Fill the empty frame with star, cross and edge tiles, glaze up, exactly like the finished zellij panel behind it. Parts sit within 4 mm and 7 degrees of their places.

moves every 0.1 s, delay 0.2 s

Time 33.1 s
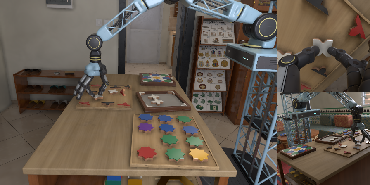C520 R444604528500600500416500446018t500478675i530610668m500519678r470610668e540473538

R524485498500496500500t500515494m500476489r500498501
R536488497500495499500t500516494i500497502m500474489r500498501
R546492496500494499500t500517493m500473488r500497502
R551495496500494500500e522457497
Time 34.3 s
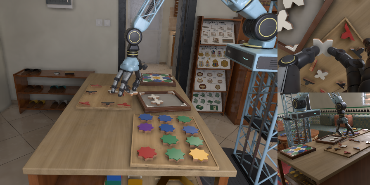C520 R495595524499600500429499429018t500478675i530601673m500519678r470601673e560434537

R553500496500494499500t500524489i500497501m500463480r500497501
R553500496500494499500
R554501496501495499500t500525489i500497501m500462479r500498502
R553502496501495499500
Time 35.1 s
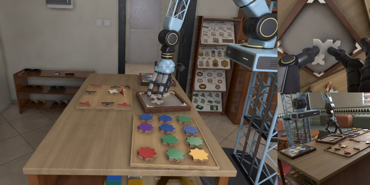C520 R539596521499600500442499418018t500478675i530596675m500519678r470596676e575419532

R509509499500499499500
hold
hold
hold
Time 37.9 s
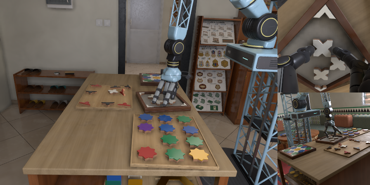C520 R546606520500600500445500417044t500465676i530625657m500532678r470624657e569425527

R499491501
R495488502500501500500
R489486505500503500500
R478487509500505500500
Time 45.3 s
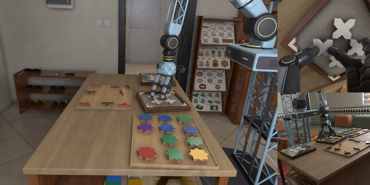C520 R542603538501600500445500417018t500478676i530599674m500519679r470601673e570423543

R500508500i500506497r500505497
Ri500504498r500504498
Ri500502499r500503498
hold
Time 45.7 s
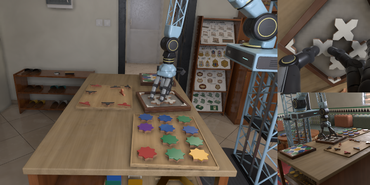C520 R542605538500600500445500417018t500478676i530608669m500519679r470607670e568425542

hold
Ri500502498m500495498r500502499
Rt500500499i500507495m500499499r500508495
Rt500497500i500512491m500503499r500512491
Rt500496500i500513490m500505499r500512490
Rt500496501m500505500r500508493
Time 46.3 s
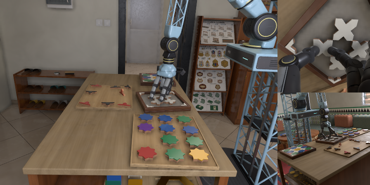C520 R542605538500600500445500417018t500478676i530612667m500519678r470613666e568425542

Rt500496500
R500501500t500497500
R500500500t500497500
R500497500t500499500
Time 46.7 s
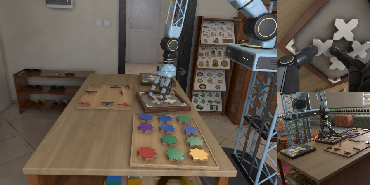C520 R542605538500600500445500417027t500474676i530623658m500524678r470624657e568425542

R500493500t500501500
R498489502500501500500
R493486504500503500500
R484486508500506500500
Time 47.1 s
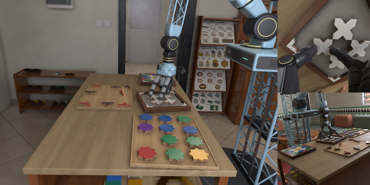C520 R542603538500600500445500417028t500473676i530624658m500524678r470624657e569424543

R474488513500509500500
R465492519500512499500
R458497522499513499500
R454500524499513500500
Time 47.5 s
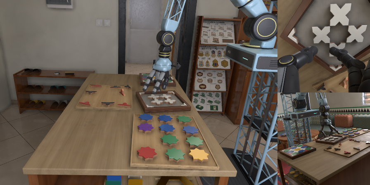C520 R534597542500600500436500423028t500473676i530624658m500524678r470624657e573421546

R453502525500513501500e490511510
R454502525500513501500
R454502524500513500500
R454502525500514500500
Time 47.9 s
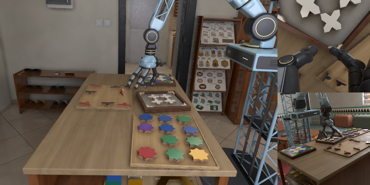C520 R515597552500600500423500436028t500473676i530624658m500524678r470624657e569425553

R454502525501513501500
R453502524501513501500
R453501524500513501500
R454503525500513501500
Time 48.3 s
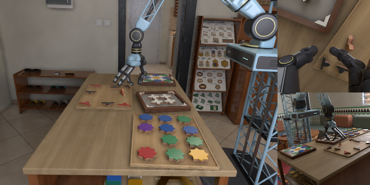C520 R496597562501600500412501453028t500473676i530624658m500524678r470624657e562434557

R454504525500513501500
R456507523500513501500
R460510521501513501500
R470513517501511501500
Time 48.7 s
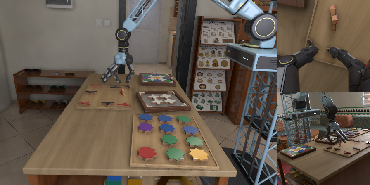C520 R476598572501600499404501471028t500473676i530624658m500524678r470624657e555444560

R480515510500507501500
R489513506500504501500
hold
hold
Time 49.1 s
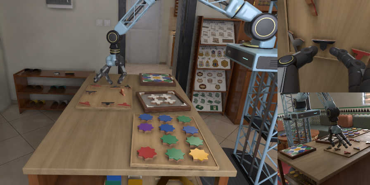C520 R465603578501600499401501484028t500473676i530624658m500524678r470624657e549457562

hold
R500501500
Rt500503500m500497500
Rt500503499i500501499m500496499r500499501
Rt500509497i500498502m500485495r500495504
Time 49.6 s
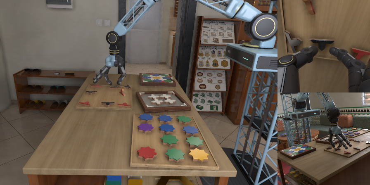C520 R464604579500600500401500485028t500473676i530624658m500524678r470624657e548458562

Rt500502500i500501499m500499500r500501500
Rt500504500i500500499m500495499r500499501
Rt500497502i500502498m500506503r500503498
Rt500498501i500504496r500501499
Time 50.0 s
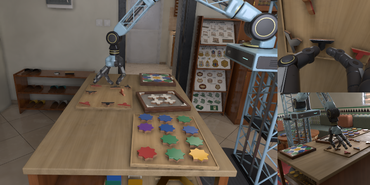C520 R464604579500600500401500485013t500479674i530622659m500515675r470622659e548458562

Ri500503497
Ri500505496
hold
hold
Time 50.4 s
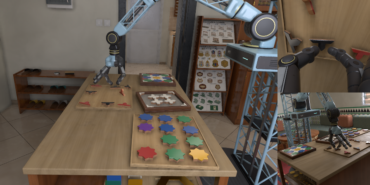C520 R464604579500600500401500485020t500477676i530621660m500520678r470624657e548458562

R501504499t500503500i500503497m500496500
R501508498t500504500i500502498m500495500
R501509498t500504500m500494500
R500506500t500504500m500494500
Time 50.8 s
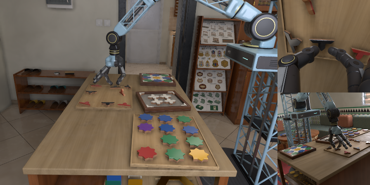C520 R464604579500600500401500485020t500477676i530623659m500520678r470624657e548458562

R500503500t500504500m500494500
Rt500504500m500494499
Rt500504500m500494499
Rt500505500m500499500
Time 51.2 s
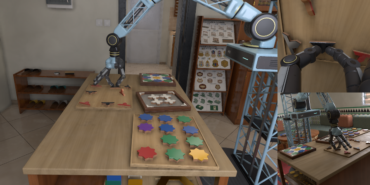C520 R465606578500600500401500485008t500482676i530622659m500513678r470624657e547460561

Rt500505500
Rt500506500
Rt500506499
Rt500505498i500502498m500492497r500500501
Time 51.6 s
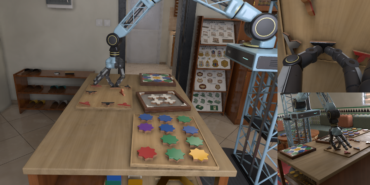C520 R465606578500600500401500485004t500485676i530622659m500512679r470624657e547459561

R500502500t500505497i500500499m500489495r500496503
Rt500505498i500499501m500488496r500494505
Rt500506497i500499501m500488495r500496504
R500501500t500507497i500499500m500487495r500500499
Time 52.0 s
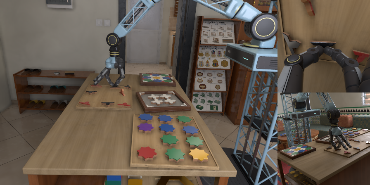C520 R464606578500600500401500485000t500489675i530620661m500510678r470621660e547459561

R500500500t500508497i500499501m500487494r500502498
R500498500t500509496i500499501m500485493
R500493500i500496503m500484493r500503498
R501489500t500510495i500498501m500483492r500503497
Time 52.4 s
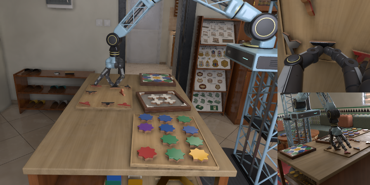C520 R464606578500600500401500485000t500488676i530619662m500509678r470614666e547459561

R504486496
R509484490t500512495i500497502m500481491r500502499
R517484480t500512494i500493505m500480490
R526488470
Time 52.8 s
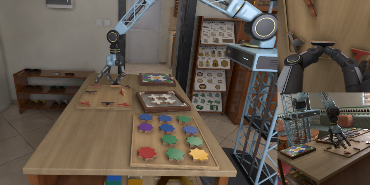C520 R466601577500600500401500485000t500488675i530616664m500509678r470612667e549456561

R533493462500499499500t500514494i500495503m500478489r500500499
R537496458t500515493i500496502m500477488r500498502
R539498456i500497502m500476487r500495503
R539499456500499500500t500516492i500497502m500475486r500493504
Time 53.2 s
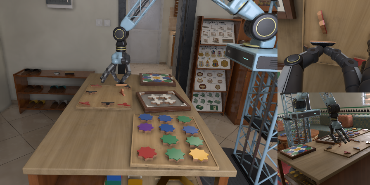C520 R477596564500600500401500484000t500488676i530609669m500509678r470614665e554445554

R539500456t500517492m500474486r500495503
R539500456500499499500i500497501m500473485r500494503
R539499455t500518491i500497501m500472484r500495503
R538499455500499499500t500519490i500498501m500471483r500495503
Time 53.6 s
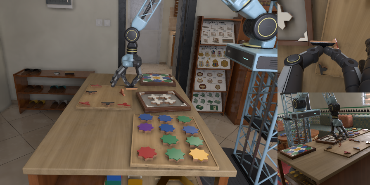C520 R493595546499600500401499483000t500488676i530605671m500509678r470608669e560434544

R539500456
R539500456t500520490i500498501m500469482r500497502
R539501456500499499500t500521489i500497502m500468481r500497502
R538502456t500522489i500497502m500467480r500497501
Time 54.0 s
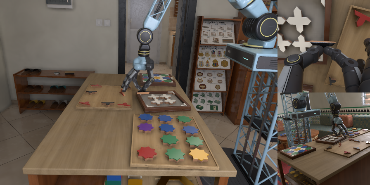C520 R510595527500600500402500482000t500488675i530603672m500509678r470603672e566427532

R535507460t500522488i500497502m500466479r500497501
R530510466499499500500
R521513476t500524487i500497501m500464477r500498501
R513513485
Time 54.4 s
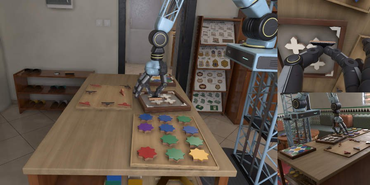C520 R525596510500600500402500481000t500488675i530599674m500509678r470599674e572423519

R506509493t500525486i500497501m500462476r500497501
hold
hold
R500503500t500523488i500498501m500465479r500499501
